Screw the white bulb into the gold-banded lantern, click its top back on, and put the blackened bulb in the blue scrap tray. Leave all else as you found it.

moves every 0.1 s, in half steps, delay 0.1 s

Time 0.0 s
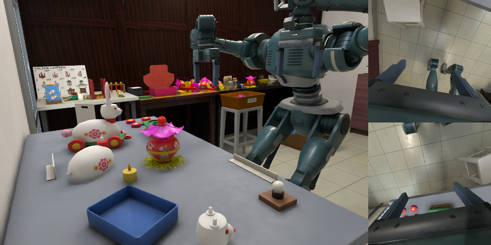C515 R521529488500600499553499415110e519482563 L585517436499600500447500585110e654476409

hold
B503501500
B511505500
B522510500
B533514501
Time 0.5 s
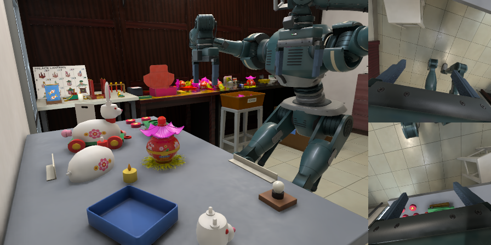C515 R519528485500600499553499415110e518482561 L583517434499600500447500585110e652476408

B542517501
B549521501
B554523500
B558525500
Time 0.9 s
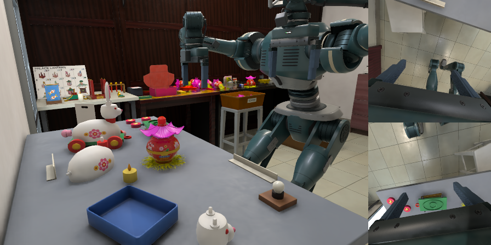C515 R509529470500600499553499415110e507482545 L573517419499600500447500585110e642476392

B559525501
B558525501
B555523501
B549520501
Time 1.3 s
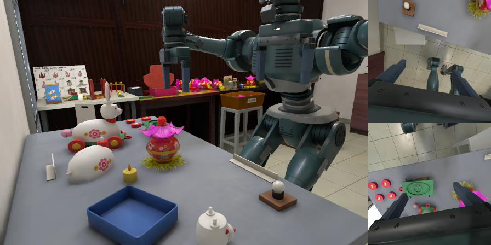C515 R491529444500600499553500415110e491482522 L555517393499600500447500584110e626476369

B542518501
B534515500
B523510500
B513505500
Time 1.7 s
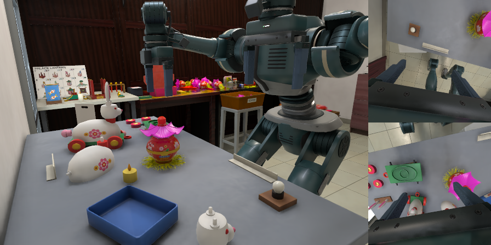C515 R480529428500600499553500415110e479482504 L544517377499600500446500584110e614476352

hold
hold
hold
hold
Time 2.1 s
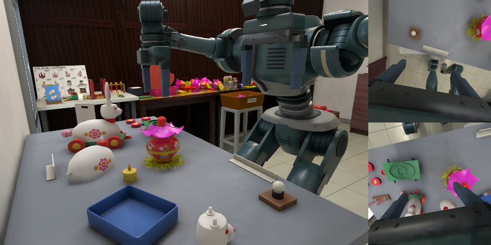C515 R479529427500600499553499415110e477482502 L543517376499600500446500584110e612476349

hold
hold
R503504497499512504500
R506508494495528509500
R511512488490548513500
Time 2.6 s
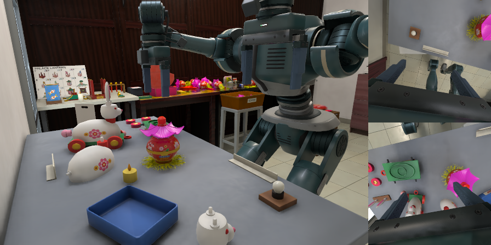C515 R479529426498600499550500413110e477482502 L543517376499600500446500584110e612476349

R514518486485566519500
R517520483481574520500
R518520484475578520500
R519520483471580519500
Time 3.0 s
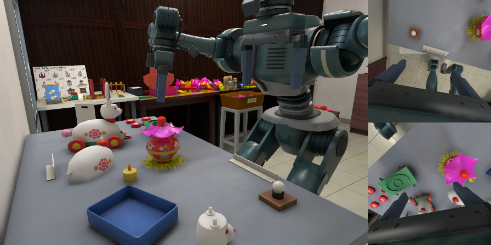C515 R482533423484598492508493401110e477482502 L543517375499600500446500584110e612476349

R518522484468580516500
R518522484462578514500
R519522485458576512500
R519520485455574512500
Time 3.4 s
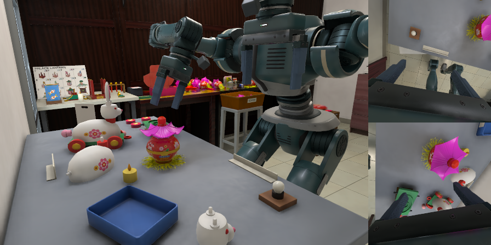C515 R487537420465592484453468418110e478482498 L543517375499600500446500584110e612476349

R519520485451572511500
R519520485448570508500
R519520485444568507500
R519520485439564506500
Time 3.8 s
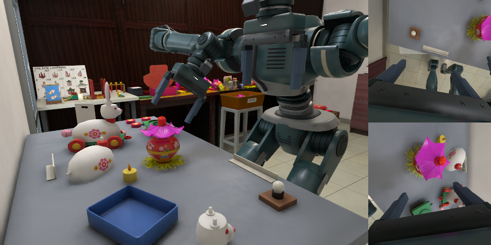C515 R491542417447581476425442470110e479486492 L543517375499600500446500584110e612476349

R518520484438560504500 L497500500500500500460
R517518480436556503500e520518459 L483504506500506500460
R515518478432554502500e530484451 L464512515500514500460
R512516476428552500500e534474447 L433520527500524500460e429490507
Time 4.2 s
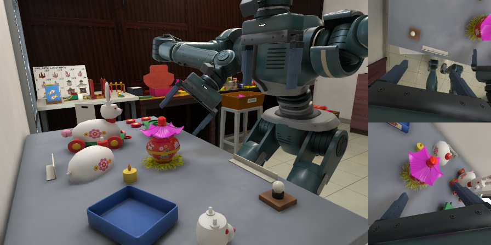C515 R496546413432567469426441534110e483494484 L542517376499600500448500585096e611475349

R511516474426548499500e538478445 L405524536500532500463
R508512474426542499500e544478445 L389530544500536500500
R505512474432534499500e543490452 L386534544500538500500
R504508479446524498500e525510471 L382534545500540500500
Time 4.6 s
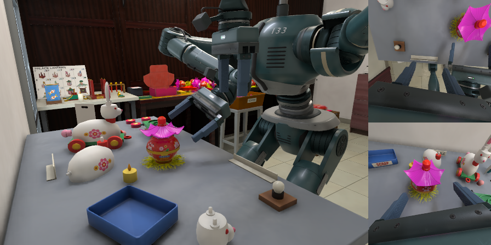C515 R498550407420549464448474581110e491489471 L523523383500600500468500595060e591473353

R501504487465514497500e517510483 L382532545501540501500
R500504494483508498500e510500490 L386530544500538503500
L396528539500536503500
R501500501500500500500 L420520529499528501500
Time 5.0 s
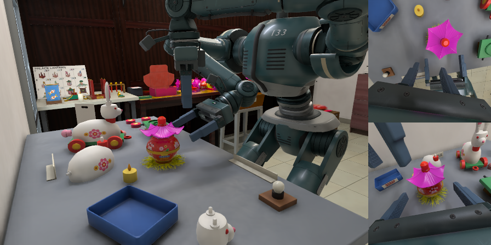C515 R498551404416540463459500591110e496490467 L497530393501600500497500600050e566477364

L448514520499518501500
L475506509
hold
hold
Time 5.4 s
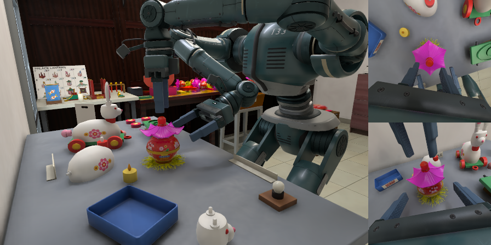C515 R498551404416540463459500591110e496490466 L485533398500600500512500599050e555480373

hold
R491508495
R480516489
R467528485 L499506499
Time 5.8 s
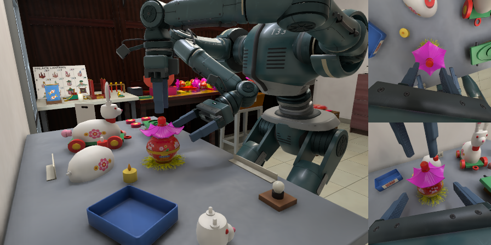C515 R498552404416540463459500591110e496490466 L485533398500600500512500599050e556480373

R459534480 L496514499
R460536481 L494524500
R466532484 L497526500
R470530485 L499524501
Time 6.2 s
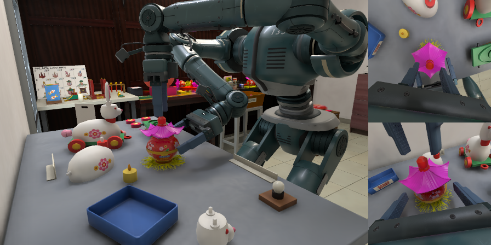C515 R490559400416540463459500591110e495494467 L484536398500600500511500599050e555481373

R473526488 L500522500
R480520492 L500518500
R487512493 L500512500
R493506496
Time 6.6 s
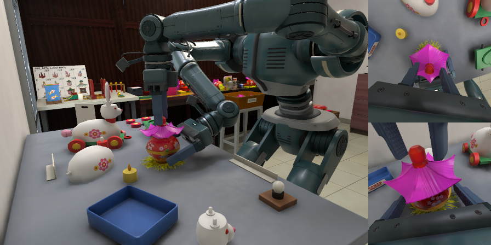C515 R484564397416540463459500591110e495498467 L484541398500600500511500599050e555484373

hold
hold
R501500501500500500460 L500500500500500500460
R501500501500500500460 L500500500500500500460
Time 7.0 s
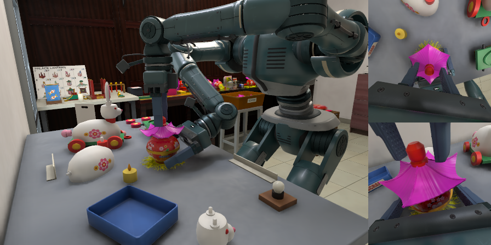C515 R483565397416540463459500591110e495499467 L484541398500600500511500599050e555484373

R500500500500500500460 L500500500500500500460
R500500500500500500460 L500500500500500500460
R500500500500500500460
R500500500500500500490
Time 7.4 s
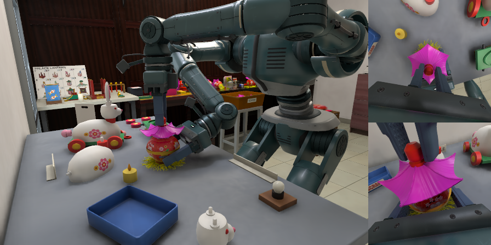C515 R483565397416540463459500591085e495499467 L484541398500600500511500599022e555484373

R500500500500500500490
R499500499500500500490
hold
hold
R501500499
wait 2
L501496501
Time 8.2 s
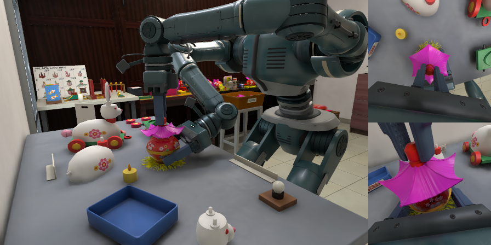C515 R483565397416540463459500591084e495499467 L484541398500600499511501599020e555484373

L501490501
L499482501
L499474501
L499468501
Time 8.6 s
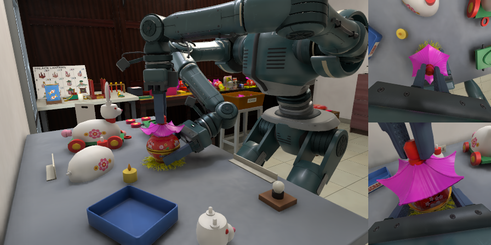C515 R483565397416540463459500591084e495498467 L484539398499600499512501599020e555483373

L501472499
L500466500
L499464499
L500470500
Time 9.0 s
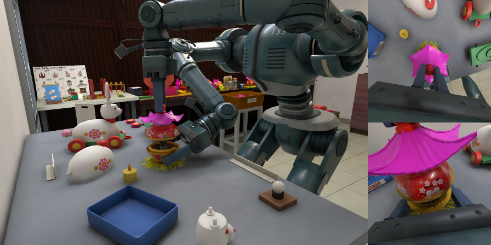C515 R483565397416540463459500591084e495499467 L484532398500600500511500599020e555480374

L500480500
L500490500
L500496500
hold
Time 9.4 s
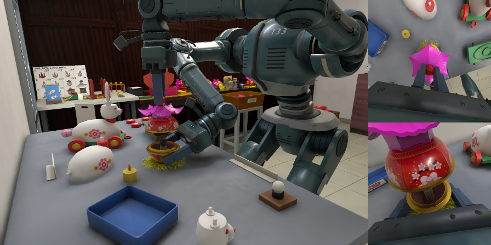C515 R483565397416540463459500591084e495499467 L484528398500600500512500599020e555478374

hold
L507502484500492500500
L516506463500482500500
L528518436500472500500
L538532414501466499500
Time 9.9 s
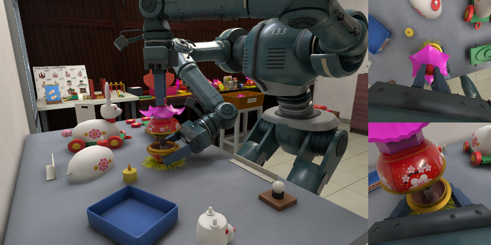C515 R483565397416540463459500591084e495499467 L486529394500600500505500600020e557478372

L543546403501472499500e555516451
L543554406500482500500
L536560421500490500500
L528560439
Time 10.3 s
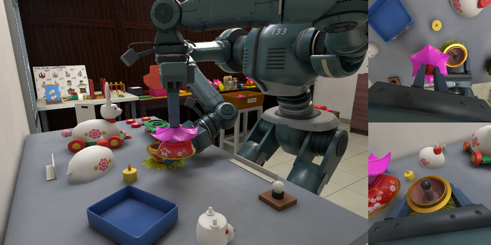C515 R483565397416540463459500591084e495499467 L494538374500600500485500599020e568482361

L516552460
L507540481500498500500
L503526494
L501514499499498501527
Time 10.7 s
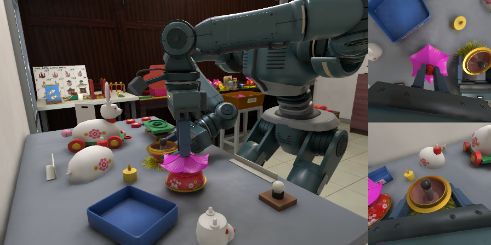C515 R483565397416540463459500591084e495499467 L498550365500600501482499598020e573488357

hold
hold
L500500500
hold
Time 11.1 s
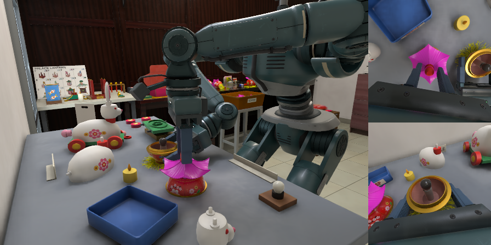C515 R483565397416540463459500591084e495499467 L499551365499600500481500598042e573489357

hold
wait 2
L500490500
L499480504500502500496
L491468521
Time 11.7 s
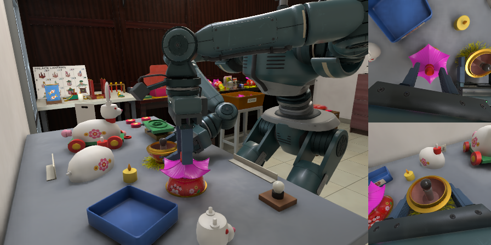C515 R483565397416540463459500591084e495499467 L499551365500600500481500598047e573489357

L483462544500504500500
L469472573499508499500
L457492597499514499500
L451512606500526500500e437500548
